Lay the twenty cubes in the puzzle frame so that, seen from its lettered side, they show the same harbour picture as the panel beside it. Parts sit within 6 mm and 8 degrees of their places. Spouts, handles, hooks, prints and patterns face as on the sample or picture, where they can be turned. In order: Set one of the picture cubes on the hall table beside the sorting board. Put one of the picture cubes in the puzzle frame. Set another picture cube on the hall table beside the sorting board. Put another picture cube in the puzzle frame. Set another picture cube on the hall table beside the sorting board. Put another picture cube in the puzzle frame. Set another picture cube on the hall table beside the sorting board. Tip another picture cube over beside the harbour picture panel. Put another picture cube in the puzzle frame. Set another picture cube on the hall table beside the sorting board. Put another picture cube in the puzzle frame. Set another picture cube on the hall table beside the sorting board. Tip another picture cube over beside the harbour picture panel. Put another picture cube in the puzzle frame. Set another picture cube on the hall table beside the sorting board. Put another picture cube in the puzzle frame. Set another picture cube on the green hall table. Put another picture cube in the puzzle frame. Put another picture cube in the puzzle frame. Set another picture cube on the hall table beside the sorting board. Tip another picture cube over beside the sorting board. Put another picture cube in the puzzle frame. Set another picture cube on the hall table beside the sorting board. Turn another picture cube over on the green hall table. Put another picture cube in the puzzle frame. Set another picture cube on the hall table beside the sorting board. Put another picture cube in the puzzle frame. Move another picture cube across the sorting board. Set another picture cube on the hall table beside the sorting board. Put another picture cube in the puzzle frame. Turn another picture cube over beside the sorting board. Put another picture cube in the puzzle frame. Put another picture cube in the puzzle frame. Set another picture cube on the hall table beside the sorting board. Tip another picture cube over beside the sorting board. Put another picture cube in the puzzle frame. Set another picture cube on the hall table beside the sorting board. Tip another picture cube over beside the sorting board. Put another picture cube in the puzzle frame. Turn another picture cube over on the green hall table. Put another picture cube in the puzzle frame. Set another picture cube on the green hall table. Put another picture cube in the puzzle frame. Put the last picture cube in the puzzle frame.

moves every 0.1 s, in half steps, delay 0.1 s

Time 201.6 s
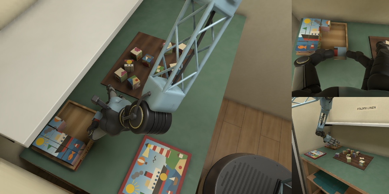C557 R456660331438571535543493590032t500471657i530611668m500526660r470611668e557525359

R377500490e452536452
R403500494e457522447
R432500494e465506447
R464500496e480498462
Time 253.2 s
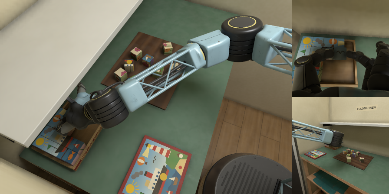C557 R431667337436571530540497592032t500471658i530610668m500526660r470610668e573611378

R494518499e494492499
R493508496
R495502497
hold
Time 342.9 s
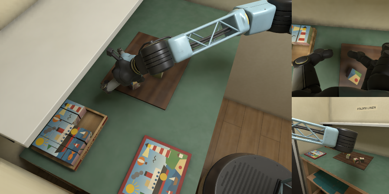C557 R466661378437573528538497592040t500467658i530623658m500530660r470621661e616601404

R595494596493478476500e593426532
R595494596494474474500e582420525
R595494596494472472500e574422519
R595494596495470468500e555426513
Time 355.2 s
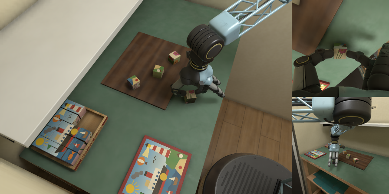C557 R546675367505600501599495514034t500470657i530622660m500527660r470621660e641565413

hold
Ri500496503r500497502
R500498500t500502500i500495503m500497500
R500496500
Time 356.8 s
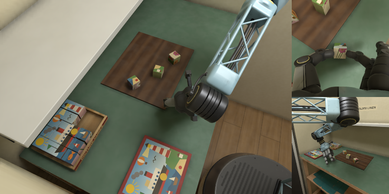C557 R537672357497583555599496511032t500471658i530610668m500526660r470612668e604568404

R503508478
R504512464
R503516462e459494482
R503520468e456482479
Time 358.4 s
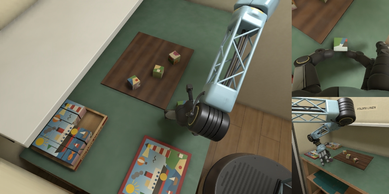C557 R538675348498583556599495511034t500470658i530610668m500527660r470611668e592568399

R499460506471538500500t500497500i500510493r500511492
R495472511458554503500i500511492r500512491e589534539
R497488512453564508500i500509493r500509493e611564544
R499498512452570513500e620576540
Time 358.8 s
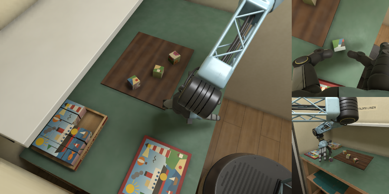C557 R538669348509592537599496484040t500467658i530620661m500530660r470621661e601566403

R501498513457572517500i500503497r500503497e618568531
R502500509467576519500e604572520
R503500507475580519500i500501499e591560513
R501502506484582515500r500504497e570552506
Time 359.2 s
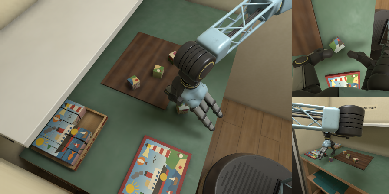C557 R538669349509599506578497438041t500466658i530624658m500531660r470622660e623580410

R501500506491582512500e557542503
R499502504496582509500r500503497e539538499
R501500502499584506500e530538497
R500500502500584502500
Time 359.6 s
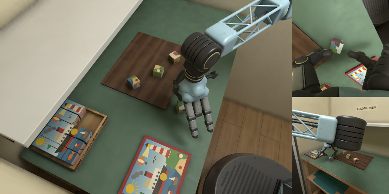C557 R537669350501600497532497405041t500466658i530625657m500531660r470625657e635590411

R499500504500584500500e512532494
R499500504499582496500
R499500504497582493500e499528494
R497500503494582488500e494528492
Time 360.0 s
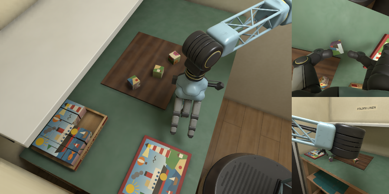C557 R537669351501600496474497403041t500466658i530625657m500531660r470625657e638596410

R499502504490580483500e494534490
R499500506483576477500e494534490
R499502506473572473500e497510497
R498502508464568471500e506498501
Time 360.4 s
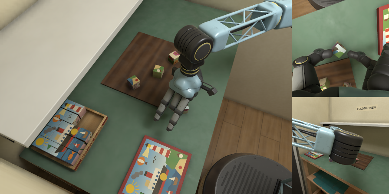C557 R537669351509598485427497432041t500466658i530625657m500531660r470625657e637602408

R498502510455562473500e520496503
R500502510450558478500e537510500
R500502510451554482500e547510501
R503502507461544489500e545508500
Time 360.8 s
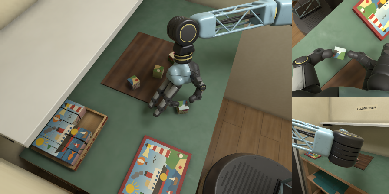C557 R537669352513587451405497470041t500466658i530625657m500531660r470625657e640602408

R501502504472530496500
R501502502486516499500
R500502500494506501500
hold
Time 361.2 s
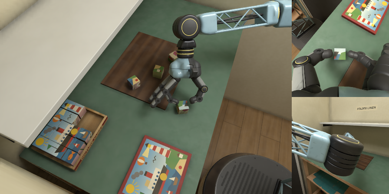C557 R537669352505577436401498489041t500466658i530625657m500531660r470625657e648605408

hold
hold
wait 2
R499504504500494500500
R497508505500492500500
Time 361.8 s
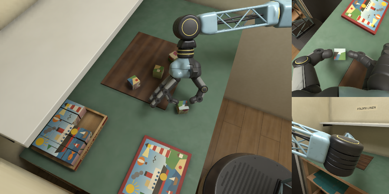C557 R537669352505577436401497489041t500466658i530625657m500531660r470625657e648605408

R497512503500492500500
R498514501
R500516500
R500518500t500503500m500498500
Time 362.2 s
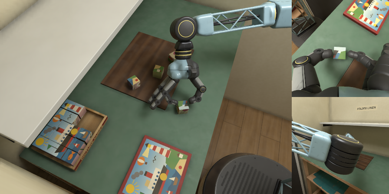C557 R537672353508576436401497484041t500466658i530625657m500531660r470625657e646605408

R500514500t500506500m500495500
R500508500
R500504500t500505500m500495500
Rt500499500m500499500
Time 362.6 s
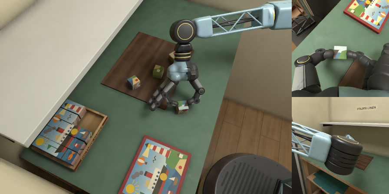C557 R537674353508577436401497484033t500471658i530625657m500527660r470625657e645606407

Rt500500499i500496503m500497498r500496504
R500500498i500493506r500493506
R500498498t500501499i500493506m500496499r500493506
R500496500i500493506m500497500
R500494500i500494505r500495504
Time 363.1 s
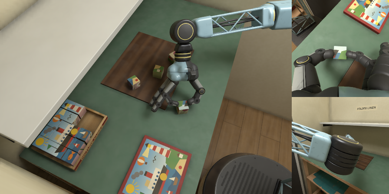C557 R537674353508577436401497484032t500470657i530618662m500526660r470619662e646606407

R500492500t500502499i500496503r500495504
R500480500m500497499
R498464500500502500500t500502500i500500499e501484504
R486440497500510500500i500499500e503476507
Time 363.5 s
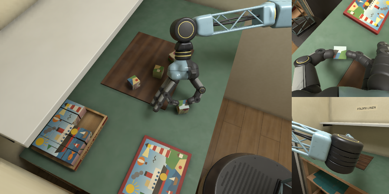C557 R537671353508577436401497484032t500470657i530613666m500526660r470614666e646605408

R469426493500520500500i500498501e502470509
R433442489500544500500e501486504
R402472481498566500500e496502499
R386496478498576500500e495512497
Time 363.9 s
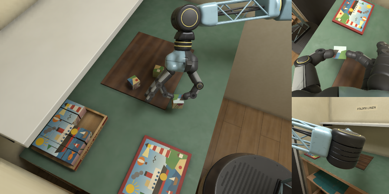C557 R527660351495577436400498505031t500470658i530612667m500526660r470613666e646600409

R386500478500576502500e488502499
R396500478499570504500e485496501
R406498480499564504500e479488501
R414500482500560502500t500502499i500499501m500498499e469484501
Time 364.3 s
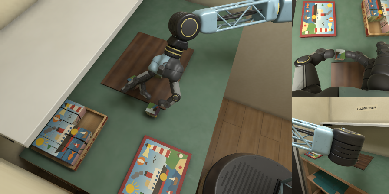C557 R505659347466577446415499552028t500472658i530611667m500523659r470613666e642600409

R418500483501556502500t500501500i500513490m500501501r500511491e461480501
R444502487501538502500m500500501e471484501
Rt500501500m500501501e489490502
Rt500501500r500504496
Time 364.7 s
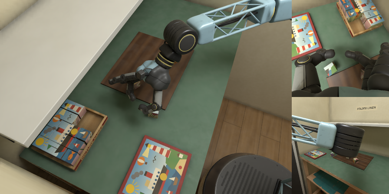C557 R491660344451577460435498576027t500472658i530622660m500523660r470622659e635596409

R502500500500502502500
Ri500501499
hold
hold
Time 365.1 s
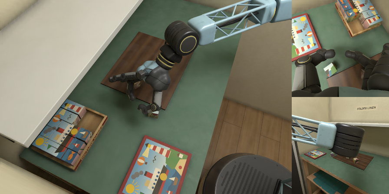C557 R491660345450577460436498577027t500473658i530624657m500523660r470624657e635596409

Rt500497500m500504500
Rt500494500m500507500
hold
hold
hold
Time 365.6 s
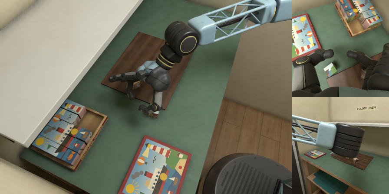C557 R491660345450577460436498577036t500469658i530625657m500529660r470624657e635596409

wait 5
R508500502500492500500
R516500504500482500500
R529500509500468500500e509512498
R540500511500454498500e507522496
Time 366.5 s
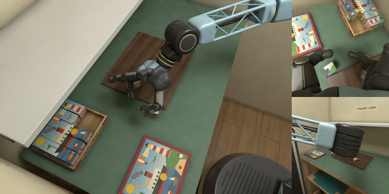C557 R492660345452577458432498573039t500468658i530625657m500530660r470625657e636596409

R550500514500442498500e503524495
R555502513500436500500e489514495
R549518509500440500500e481516494
R541538508500450498500e475520492
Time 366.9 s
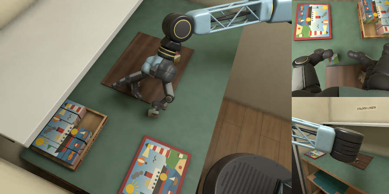C557 R502660347470577443410497544039t500468658i530625657m500530660r470625657e636600408

R526550504499468498500e477508495
R512546503e481484502
R503530503500496498500e489478504
Re495488503
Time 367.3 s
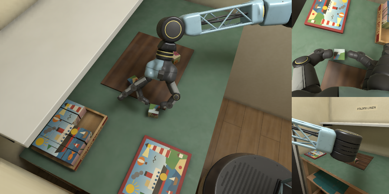C557 R508668348484576437402498521039t500467658i530625657m500530660r470625657e633601408

hold
hold
hold
hold
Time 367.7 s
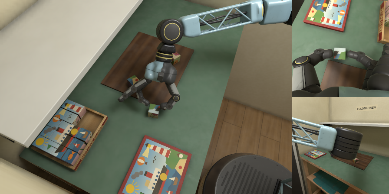C557 R508669348485577437402498521039t500467658i530625657m500530660r470625657e632600408

hold
R500510498
R499520498
R498526500
R500522500t500504500m500498500
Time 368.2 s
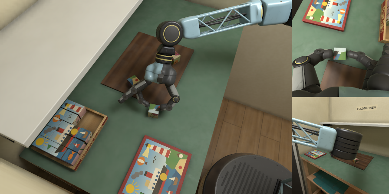C557 R508672348485577437402498521039t500467658i530625657m500530660r470625657e632600408

R502514500t500506500m500495500
R500508500
Rt500501500m500499500
Ri500497503m500498499r500497503
Ri500494505r500494505
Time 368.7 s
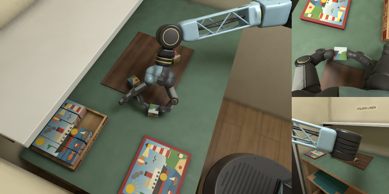C557 R508674348485577437402498521033t500471658i530625657m500527660r470625657e631602407

Rt500501500i500493506r500493506
Ri500493506r500492506
Ri500492506r500493506
Ri500494504r500493505
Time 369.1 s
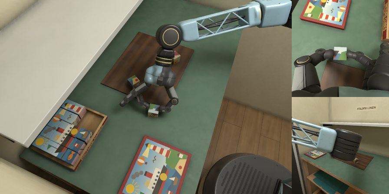C557 R508675348485577437402498521033t500471658i530618662m500527660r470618662e631602407

R500500500i500497502m500498499
Ri500497502r500499501
R500498500t500502499r500499501
hold
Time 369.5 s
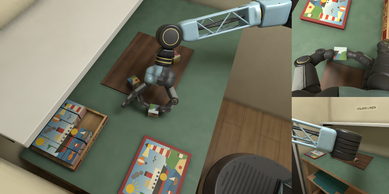C557 R508674348485577437402498521033t500471658i530613666m500527659r470612667e631602407

R500496500m500498500r500501499
R500496500r500501499
R500492500r500501499
R500488500r500499500e502498500
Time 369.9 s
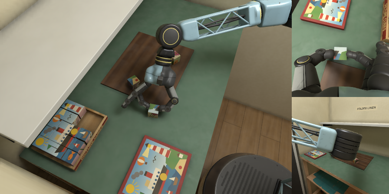C557 R508674348485577438402498521032t500471657i530611668m500527660r470612667e631601408

R500486500r500498501e502498500
R500486500e504498501
R500488500t500502500
hold
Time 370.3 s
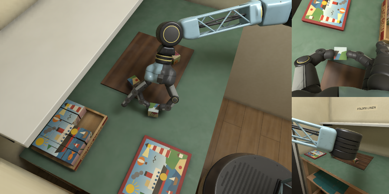C557 R508672348485577438402498521032t500471657i530611668m500527660r470611667e632601408

hold
hold
R500482498
R497464497500504500500
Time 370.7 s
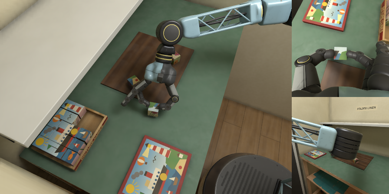C557 R508671348485577437402498521032t500472658i530611668m500527660r470611668e632600408

R477444495500520500500e504472507
R453442491500538500500e504470507
R433458487500550502500e499472506
R428484483500556502500e488466506
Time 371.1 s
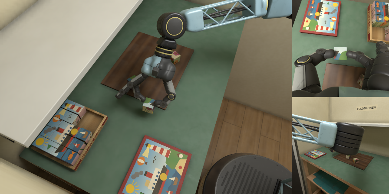C557 R502660347475577441407498537032t500472658i530611668m500527660r470611668e632595409

R426500481500558502500e479466503
R432500484500554502500e473460502
R440500486500548502500e471458501
R445500487500546502500e464460498
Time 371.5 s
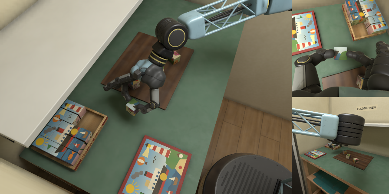C557 R487659344455577454427498569032t500472658i530611668m500527660r470611668e628588410

R446502485500544500500e463490493
R444500485500544502500e466530488
R444502485501544502500e466574480
R442500486501546502500e461590473
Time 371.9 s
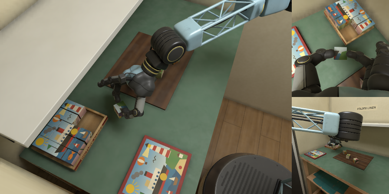C557 R476660341444577469451499587032t500472658i530611668m500527660r470611668e620585408

R440500486502548500500e448580467
R432502484500552500500e431564461
R426502483502556500500e412554453
R423500480501560502500e402544446
